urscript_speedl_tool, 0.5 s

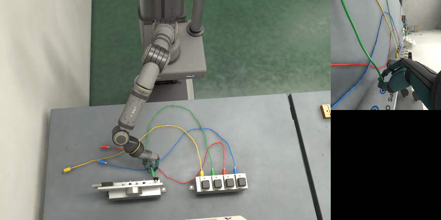R -52 1231 230, 5 77 -64, 100 0 8, 2, tips 12 28 104, 19 49 106, 5 38 52. Base. Camera 1282, 0 93 37, 100 0 0

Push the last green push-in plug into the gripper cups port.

speedl(in_tool([0.000, 0.000, 0.001, -0.01, 0.00, 0.00]), a=5)
rq_move(255)
set_thumb([0.004, -0.021, 0.010])
set_index([-0.002, 0.020, 0.009])
set_middle([0.000, 0.000, 0.000])
set_base([0.000, 0.000, 0.000])
